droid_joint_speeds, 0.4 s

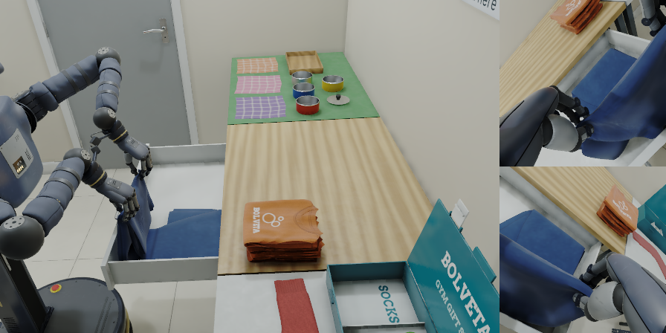R joints 88 42 -90 131 56 -89 89, 440 -106 228, -9 0 -100, 100 0 -9, 4, tips 17 40 123, 21 60 125, 4 59 124, -13 55 123, -28 55 109. L joints 111 41 -114 130 -118 65 -96, 442 98 229, -9 2 -100, -97 24 9, 1, tips 20 -43 123, 25 -60 126, 4 -58 126, -13 -52 122, -27 -53 109. Torso joints 632. Base. Camera 847 -1135 1052, -1 83 -55, 100 -2 -5

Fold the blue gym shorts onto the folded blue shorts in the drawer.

[0.00, 0.00, 0.00, 0.00, 0.00, 0.00, 0.00, 1.00, 0.000, 0.000, 0.000, 0.000, 0.000, 0.000, 0.000, 0.000, 0.000, 0.000, 0.000, 0.000, 0.000, 0.000, 0.000, 0.00, 0.00, 0.00, 0.00, 0.00, 0.00, 0.00, 1.00, 0.000, 0.000, 0.000, 0.000, 0.000, 0.000, 0.000, 0.000, 0.000, 0.000, 0.000, 0.000, 0.000, 0.000, 0.000, 0.000, 0.000, 0.000, 0.000]
